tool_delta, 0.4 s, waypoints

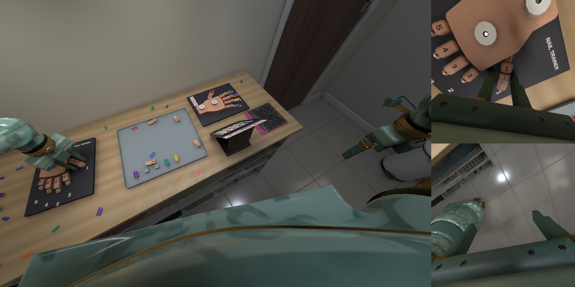R 477 415 206, 0 100 0, 98 0 21, 110. L -533 518 208, 0 100 0, 36 1 93, 31. Base. Camera 548, 0 87 49, 100 0 0

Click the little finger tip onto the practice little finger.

R500500500 L500500491500500501495 B500500500
